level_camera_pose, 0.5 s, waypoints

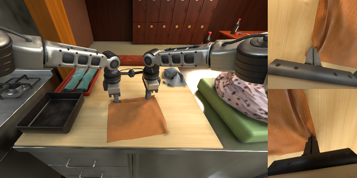R 71 398 415, -1 100 0, -15 -1 99, 2. L -85 397 392, 1 100 1, 15 1 -99, 2. Base. Head 0 40. Camera 414, 0 64 77, 100 0 0
R518600354499600500485499599002 L479599348501600501515501401002 B500500500 E500500

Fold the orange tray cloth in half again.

R520589346493599511485488598003 L480589340504599513515512402003
